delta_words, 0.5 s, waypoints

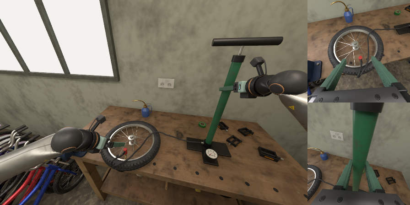R 350 181 463, 2 42 91, 100 -1 -1, 35. L -189 403 343, 24 76 61, 93 0 -36, 80. Camera 611, 0 48 88, 100 0 0

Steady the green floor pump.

R left 15 up 29 near 40 tipaway 1 close 34 L left 1 near 2 tipaway 0 open 1
